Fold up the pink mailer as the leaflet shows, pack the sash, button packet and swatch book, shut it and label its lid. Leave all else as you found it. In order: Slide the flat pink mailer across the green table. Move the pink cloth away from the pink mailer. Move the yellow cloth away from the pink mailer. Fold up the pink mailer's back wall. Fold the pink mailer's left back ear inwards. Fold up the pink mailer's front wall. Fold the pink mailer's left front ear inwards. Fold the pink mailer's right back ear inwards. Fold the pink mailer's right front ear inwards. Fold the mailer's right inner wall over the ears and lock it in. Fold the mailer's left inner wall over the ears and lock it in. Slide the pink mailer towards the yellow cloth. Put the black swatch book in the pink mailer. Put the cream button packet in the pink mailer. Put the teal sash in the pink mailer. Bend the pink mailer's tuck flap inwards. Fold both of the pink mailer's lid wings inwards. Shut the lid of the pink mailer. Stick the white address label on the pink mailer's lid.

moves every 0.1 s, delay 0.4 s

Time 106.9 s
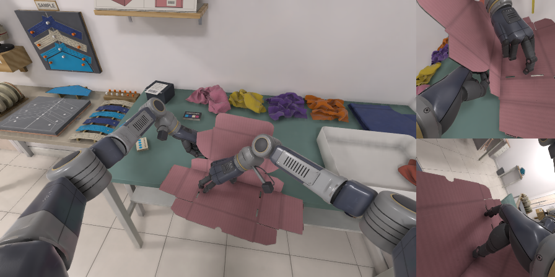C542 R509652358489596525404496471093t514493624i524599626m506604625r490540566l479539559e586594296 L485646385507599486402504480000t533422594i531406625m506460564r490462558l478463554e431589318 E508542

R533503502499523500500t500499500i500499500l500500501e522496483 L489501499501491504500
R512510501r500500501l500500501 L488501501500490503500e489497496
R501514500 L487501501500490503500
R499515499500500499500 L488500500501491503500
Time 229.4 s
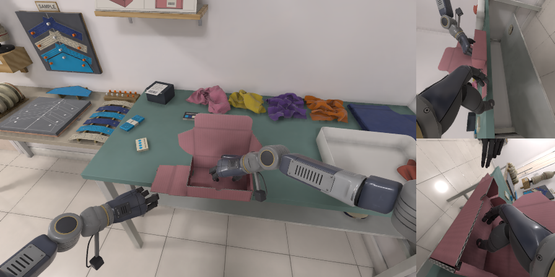C542 R515652366499593537401495511046t515516624i524577626m506578625r490540566l478539560e595584296 L447654343506569572404525485043t515482624i523424625m506424625r490460566l479461560e388605237 E508542

L502516518
L502506523
Rt505496501i502510501 L502494521500501500500
L500479511500502498500
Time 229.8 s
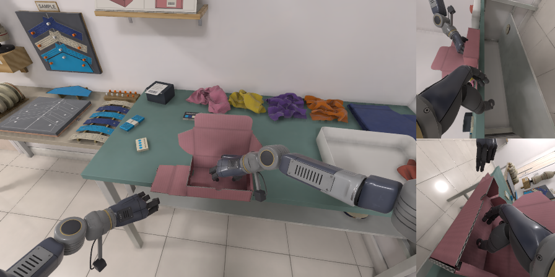C542 R516652366499593537401495511046t515516624i524577625m506578625r490540566l478539560e595584296 L446664345506569572404524485043t515482624i523424625m506424625r490460566l479461560e392611238 E508542

L498467504499505495500e486484508
Rt504495501 L498462503498512491500e487485513
L502460504496518489500
L509458506493519488500m500499501
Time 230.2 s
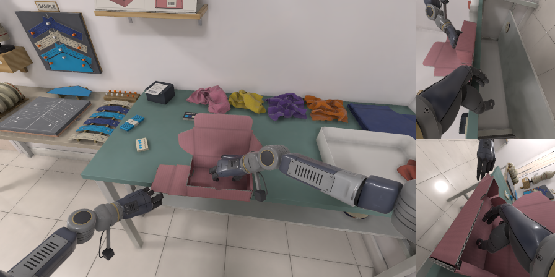C542 R515652366499593537401495511046t515517624i524577625m506578625r490540566l478539560e595584295 L447667353507569572404524486043t515482624i523424625m506424625r490460566l479461560e393614246 E508542

Rt504495501i503507500 L517459506489518490500e490478540
L523462506483513494500e489467546
Rt504494501 L529467507479508502500m499499500e491456551
L535472510478506511500e497444559
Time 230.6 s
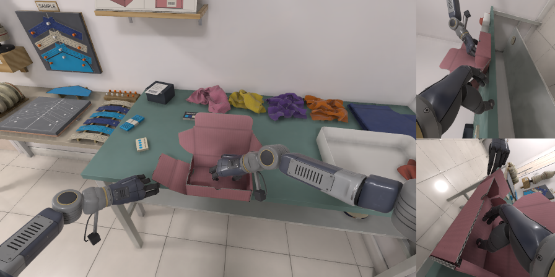C542 R516652366500593537401495511047t515517624i523579626m506578625r490540566l478539560e595584296 L448651354527570566406535502043t515482624i523424625m507424625r490460566l479461560e388608252 E508542

L539477513479505517500e510439566
Rt503498500i502505501 L543483515481505519500m500493501e527443569
Rt502513499i500497500m500496499r500500499l500501499 L543491513484506517500m500489502e536458559
Rt503529495i499488499m500489497r500500497l501500497 L533500508489505512500m500494501e533477541
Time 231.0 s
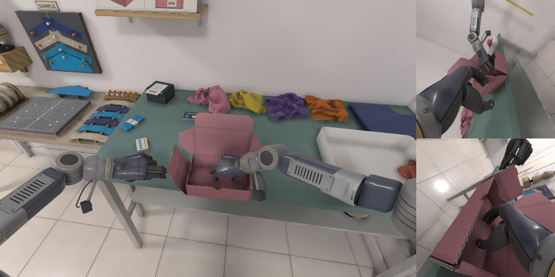C542 R516652366500593537401495511047t515516624i524579625m506578625r490540566l478539560e595584296 L458636356544580541411544511043t515482624i523424625m507424626r490460566l479461560e384594272 E508542

Rt505542488i499479496m500482495 L523506503494503506500
Rt506538488i499478496r500500497l501501497 L516510500497501502500
Rt500483503i502499501m500509503r500500502l500500502 L512511499
Rt498469508i503511502m500516504r500500502l500500502 L511512498
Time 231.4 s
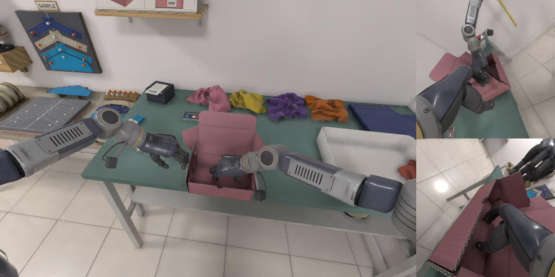C542 R516653366500593537401495512052t513511625i523580625m506577625r490540566l478539560e594584295 L474629361523597511403522509043t515482624i523424625m506424625r490460566l479461560e393570300 E508542

Ri504518504m500515504 L509513498m500499500
Rt499482503i504519503r500500501l500500501 L507515499
Rt501484502i504519503 L504515500i501499501m500501500e504505502
Rt502486502i504520503 L501514500m500502500
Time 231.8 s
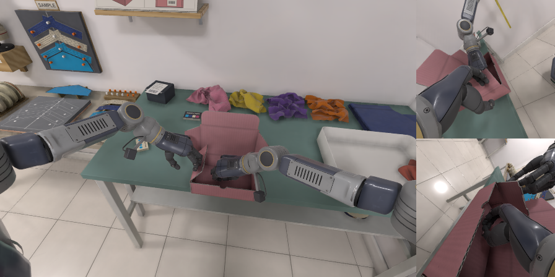C542 R515653365498593537401494511001t517547616i521563622m506563621r490540563l479540557e595584295 L482632361518598505402517511044t515482624i523424625m506422626r490460566l479461560e401569307 E508542

Rt503487501i504521502 L499512500
Rt503490501i504521502 Li500497501m500502500
Rt504492500i504522501m500503500 L499509500
Rt504494500i504522501m500504500 Li501494501
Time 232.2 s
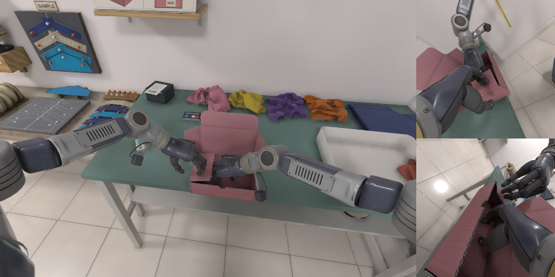C542 R516653366499593537401495511037t513521624i523570624m506577625r490540566l479539559e595584295 L484637361518598505402518511044t515482624i523425625m506421626r490460566l479461560e402572308 E508542

Rt504496500i504521500 Li501493501
Rt504498500i504519500m500505500 Li501492501
Rt504500501m500506500 Li501491502
R497508498t505501501 L500505500i501490502
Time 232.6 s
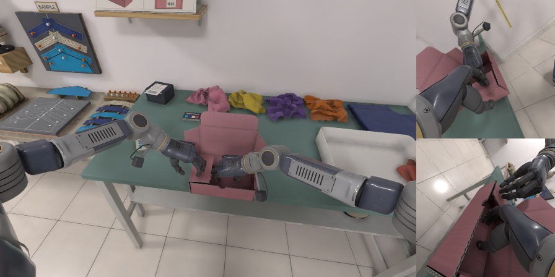C542 R516653366499593537401495511047t513512625i523574625m506575625r490540566l479539559e595584295 L484638361519598505402518511041t515482624i523428625m506424626r490460566l479461560e402574309 E508542

R498501498t505502501i504512500m499506500 L501502500
R502497499499501499500t505503500i503506499 L502500499i501491501
R510496501500505500500t505504500i501499500m499504500
R514500501500506500500t504504500i499492500 L502500499503501501500i500497500
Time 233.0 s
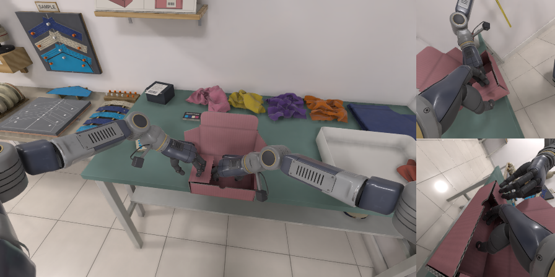C542 R516653366499593537401494511054t514510624i524582626m507575625r490540566l479539559e595585295 L484638362519598505402518511041t515482624i523428625m506424626r490460566l479461560e402574309 E508542

R509509499t500503500i497487500m500498500e501503498 L506499501506504500500i499503499
R503514498t498501500i497488500m501497500e497506500 L511501504508505500500i499506499
R502514500500500499500t499500500i498492500m501497500e497509499 L512505506508503500500i499506499
R503514501i499491500e498508499 L510508506507501499500i500505499
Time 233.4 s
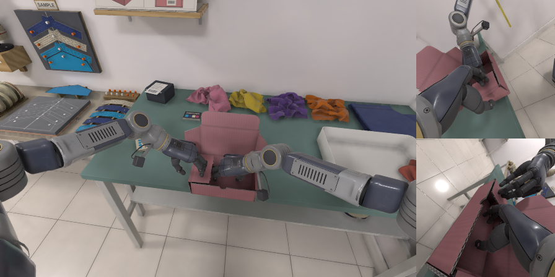C542 R519652365501593536401496514059t518513625i527593625m506581625r490540566l479539559e597582293 L485638360518598504402518511046t515482624i525418626m506424626r490460566l479461560e403573307 E508542

Ri499491500m500499500 L506510505505500499500i500504500
Ri500490499 L503509504504500499500i500503500
Ri500489499 L501505503502500500500
Rt502502500i500488499
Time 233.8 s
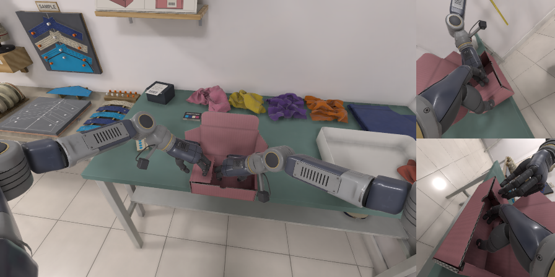C542 R520653367502593537402495517051t515515624i524584625m506579625r490540566l479539559e597582295 L489639363519597514403516518044t515482624i524422625m506424626r490460566l479461560e405574310 E508542

Ri500489500
Rt502503501 Li499501500
Ri500489500 L500504502501500500500t500498500i500502500m500502499
Rt502504501i500489499 L500510504504500500500t501488498i499506499m500507498r500500498l500500498
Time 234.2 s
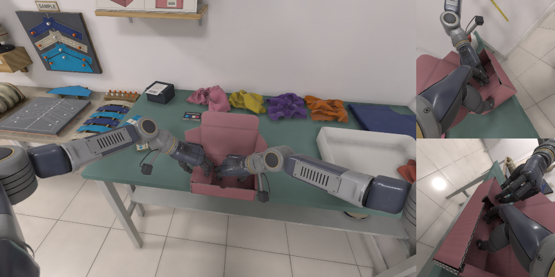C542 R520652366502593536402495517050t514515624i523581625m507578625r490540566l479539559e597582295 L491641365520596519403517519043t515482624i524425625m506424626r490460566l479461560e405577310 E508542

Ri500490499 L500514506507500500500t502479496i499511498m500511497r500500497l500500497e498508496
Rt502504500i500490499 L499515505510499501500t501488498i499507499m500506499e496505496
L500515504512498503500t500493499i500507499r500500497l500500497e495501496
Ri500494499 L502515504512498505500t500493499i500506499m500502500
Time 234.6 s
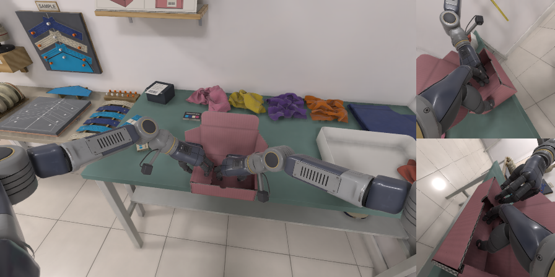C542 R520652367502593536402495518049t515514624i523579626m506578625r490540566l479539559e597582295 L490642365520596520403516519042t515482624i524425625m506424626r490460566l479461560e405577310 E508542

Rt502505500 L502512504511497506500t500493499m500503500r500499498
Ri501495500 L502508504509497506500t500491498i499506499m500504499
Ri501496500 L501503504505498504500t500489498i499506500m500504500
Ri501497500 L500499504t500488497i499506499m500504499l501499500
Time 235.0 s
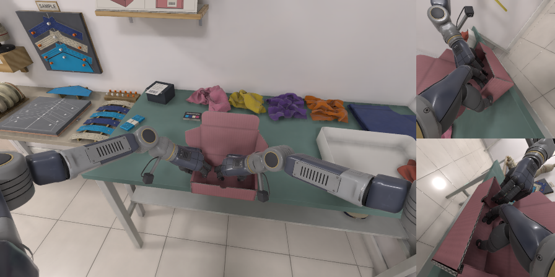C542 R520652367502593537402496518047t515514625i523575625m506578625r490540566l479539559e597582295 L490647368518592533403512520026t516472623i523430624m506433624r490460563l479461557e404579308 E508542

Ri501498500 L498498505500501499500t500487497i500508499m500505499r500500499
Rt501504500i501498500 L497498505500502497500t500486496i499510498m500507498l500499499
Rt501504500i501498500 L496498504500501496500t499485496i499511498m500508498
Ri501499500 L496498503t499484495i498512497m500509497
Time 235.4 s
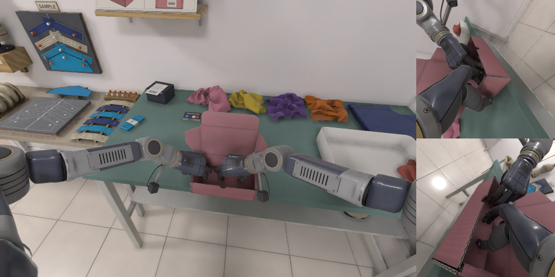C542 R520652367502593537402496518046t515515624i523574625m506578625r490540566l479539559e597582295 L489650369510589545401502517021t516470623i523433624m506436623r490459561l478461556e404575309 E508542

L496498503500499501500t499483494i498514496m499511496
Ri501499500 L496498503501499503500t499483494i498515495m499512495r499500499
Rt500502500 L496498503501498503500t499482494
Ri501499501 Lt499481493i498516495m499513495l500500499
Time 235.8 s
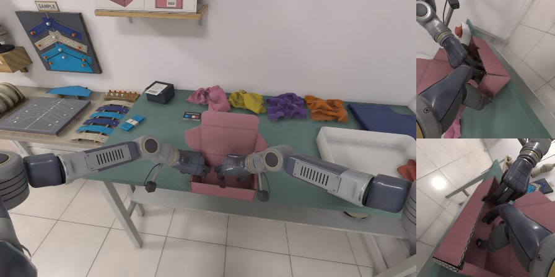C542 R520652367503593536402496518045t516516624i524575625m506578625r490540566l479539559e597581295 L488649369514588545402506519018t517468623i524433625m506436624r490459561l479460555e402579307 E508542

hold
Rt500500501 Lt500479492i498517495m500514494r500499499
hold
Lt500478490i498518494m500515493r500499499l501500499
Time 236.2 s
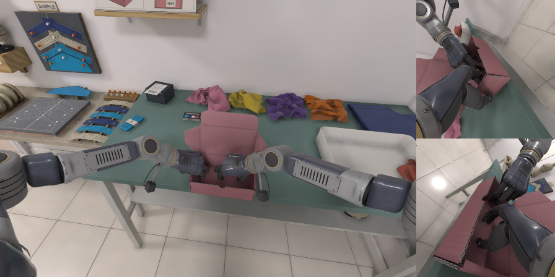C542 R520652367502593536402495518045t516518624i524577625m506578625r490540566l479539559e597581295 L488649369511588545402503518017t516467623i523433625m506436625r490459560l478459555e402577307 E508542

Rt502499500i501500500 Lt500477490m499516493
Ri501501500 Lt500476490i498518494r500500499
Rt503498500 Lt500476489i498517494m499515493
Ri502502501 Lt500474489i498517495m499516493
